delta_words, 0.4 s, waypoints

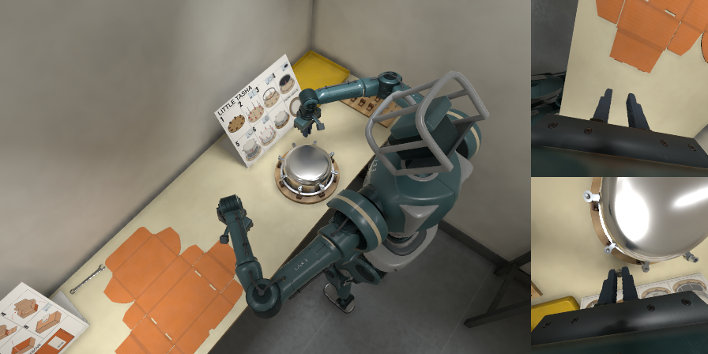R 93 1244 887, 1 100 0, -71 1 -70, 10. L -172 1216 454, -1 100 -1, -85 0 53, 26. Base. Camera 1381, -6 88 48, 100 6 0

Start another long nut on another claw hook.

R left 54 down 10 near 20 ccw 39 close 10 L right 0 B500500500
